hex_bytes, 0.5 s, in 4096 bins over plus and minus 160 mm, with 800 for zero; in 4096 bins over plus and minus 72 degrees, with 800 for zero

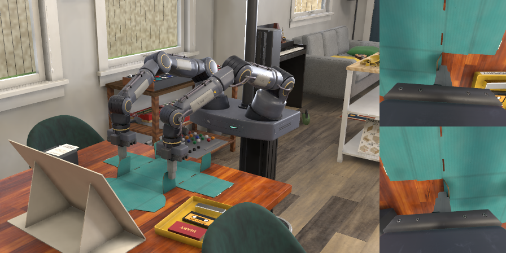R -259 674 1621, 1 100 -1, 81 -1 -58, 0. L -62 674 1481, -1 100 0, 81 1 -58, 0. Base. Camera 734, 0 31 95, 100 0 0

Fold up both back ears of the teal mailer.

7F99A89AF68E7F7800FFF8006599B99717FE7FDFFB800800800
